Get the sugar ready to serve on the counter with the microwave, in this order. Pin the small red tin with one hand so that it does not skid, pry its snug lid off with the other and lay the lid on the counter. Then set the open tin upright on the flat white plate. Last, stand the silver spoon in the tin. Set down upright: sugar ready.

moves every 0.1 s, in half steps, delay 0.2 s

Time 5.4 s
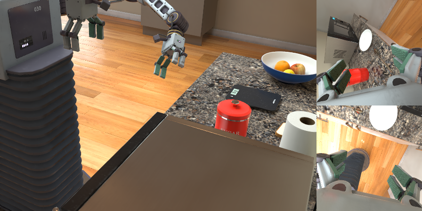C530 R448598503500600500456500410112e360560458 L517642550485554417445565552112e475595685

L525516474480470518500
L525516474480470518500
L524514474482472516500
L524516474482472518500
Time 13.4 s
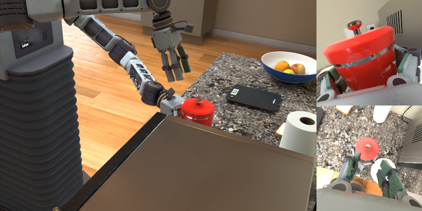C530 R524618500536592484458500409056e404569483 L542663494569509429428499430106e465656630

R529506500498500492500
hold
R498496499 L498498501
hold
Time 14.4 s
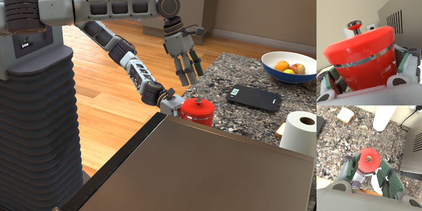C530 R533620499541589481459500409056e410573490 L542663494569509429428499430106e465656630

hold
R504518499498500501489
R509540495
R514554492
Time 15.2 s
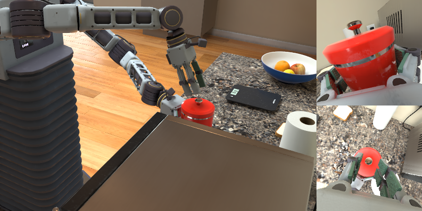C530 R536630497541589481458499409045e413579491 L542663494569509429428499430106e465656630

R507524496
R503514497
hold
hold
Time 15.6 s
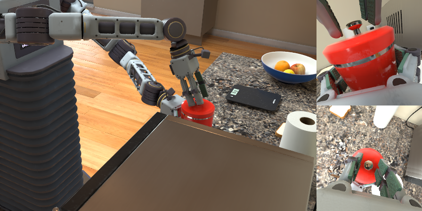C530 R539638496541589481459499409045e415583493 L542663494569509429428499430106e465656630

R498500501500500500490
R496500501500500500490
R496500499500500500490
R496500499500500500465
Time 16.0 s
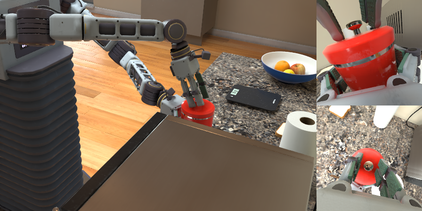C530 R540638496541589481459499409044e416584493 L542663494569509429428499430106e465656630

hold
hold
R498500499
hold
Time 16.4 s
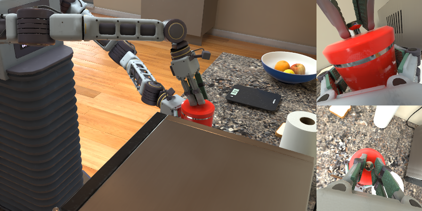C530 R540638496541589481459500409024e416584493 L542663494569509429428499430106e465656630

hold
R496494499 L499502502
R496488499 L499506502
R498480499 L499508502
R498470499 L499512502
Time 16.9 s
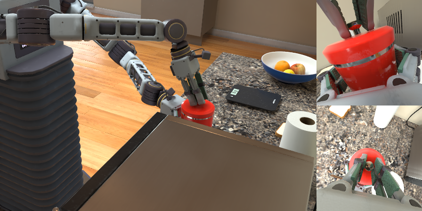C530 R540638496541589481459499409023e416584493 L542663494569509429428499430106e465656630

R496462499
R494470500
R498472501 L496508501
R500468500 L496506501
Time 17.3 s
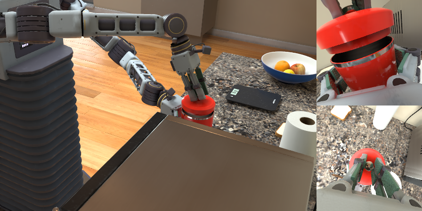C530 R539633496541589481459499409023e416582493 L542663494569508428428499430106e465656630

R498468501 L496502501
R496470501 L497498503
R494478502
hold
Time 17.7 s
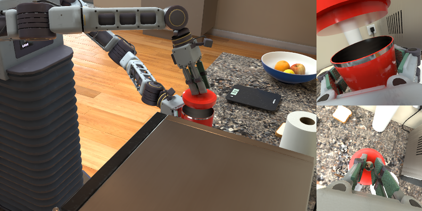C530 R540628496541589481459499409023e416580495 L542663494569508428428499430106e465656630

L498498501
hold
hold
hold
R472498483500506500500
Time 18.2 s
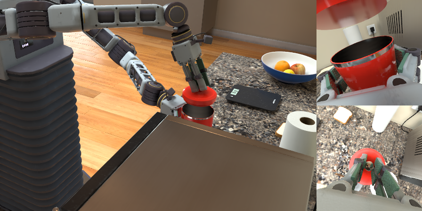C530 R540625496541589481459499409023e415579495 L542663494569508429428499430106e465656630

R445496464499514498500
R423494446501520498500e450468432
R413496441502524499500e443468436
R410500437501524502500e442476440
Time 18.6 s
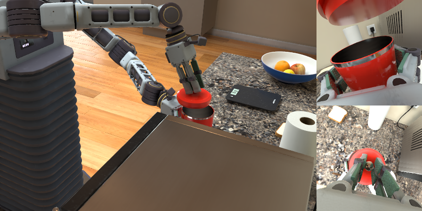C530 R533625491541589478453499412023e411577489 L542663494569508428428499430106e465656630

R409504435501524502500e443482444
R413516434501524502500
R418530435501524502500
R424542435501520502500
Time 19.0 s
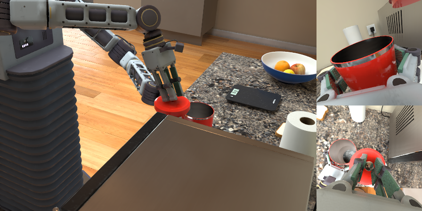C530 R514627478537589472438500422023e397569474 L542663494569509429428499430106e465656630

R428550436501518502500
R433554437500518500500
R437556437500516500500
R439558435500514500500e466520471
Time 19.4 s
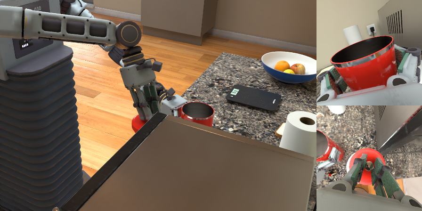C530 R499637464532589467427500431023e384570463 L542663494569509429428500430106e465656630

R442558432501514502500e467520474
R450558430500512500500e470538471
R453562428500510500500e472554469
R459564427498508501500
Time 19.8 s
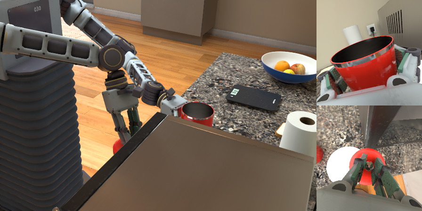C530 R486649449528589464420501440023e374574456 L542663494569509429428500430106e465656630

R463560427498506501500
R470554436500504500500
R476548449e490536488
R484542467500502500500e497542490
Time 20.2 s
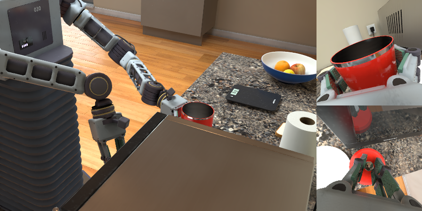C530 R478664433525589463417500444023e367583450 L542663494569509429428500430106e465656630

R492536486
R497532497
R499528502498500499524
R497518503
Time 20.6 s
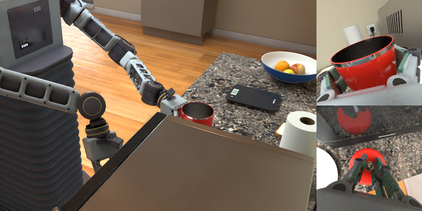C530 R476673426525589463416500445023e365590448 L542663494570509429428500430106e465656630

R499502502500500500500
hold
R499500502
hold
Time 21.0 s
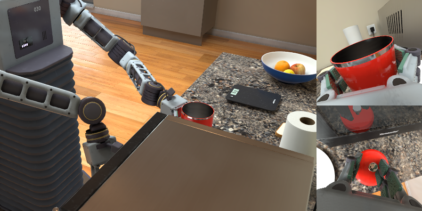C530 R476676426525589462416500445048e366592448 L542663494570509429428500430106e465656630

hold
R499476502 L494468500
R498450501 L483440493
R491422497 L459428475500506500500
R479412487500500500540 L431446458500512500500
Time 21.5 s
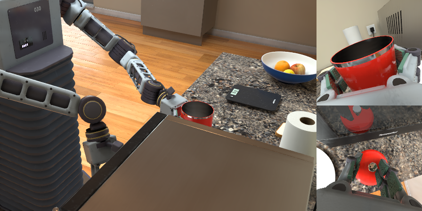C530 R476674426525589462417500445047e365591448 L541660494570509429428500430106e466656630

R467414472500500500540 L414466444499516498500
R454426459500500500540 L408484438499518498500
R448436453500500500540 L408496438498518501500e491498463
R449440455500500500526 L408498438498518501500
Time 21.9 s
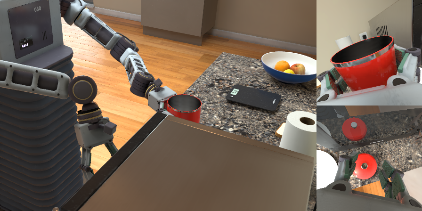C530 R472659423525589462417500445067e358587446 L529652485564509424423500436106e468652628

R454448459 L419498447500516500500
R460454466 L428504455500514500500
R467464474e485490500 L446508466500508500500
R476472484498502501500e492494500 L464512477
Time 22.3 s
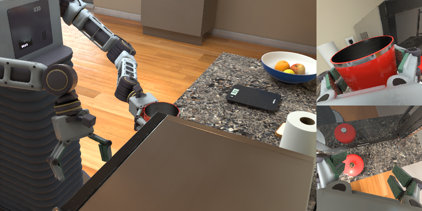C530 R460646412526589463417501445112e346586445 L509652471553509416415500447106e465653621

R488484493e500500500 L481508491
R496494499e506502500
Re511498501
hold
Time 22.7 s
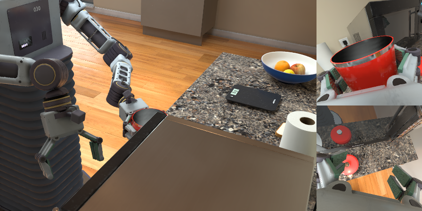C530 R456642408525589462416501445112e342585445 L502655466551509415414500448106e462655616

hold
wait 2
R499496504 L501496502
R500494506 L502498501
hold
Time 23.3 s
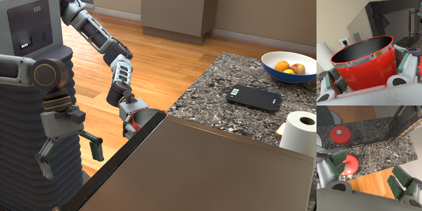C530 R456642408525589462416500445112e342585445 L502654466551509415414500448106e462655616

hold
hold
L497512503
L497526503
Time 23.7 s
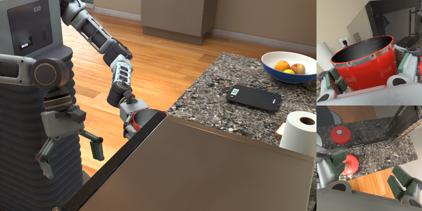C530 R457642409525589462416500445112e342585445 L503655466551509415414500448106e461655616

L499534504
L501530504500500500510
L499516502e496502493
L497504503
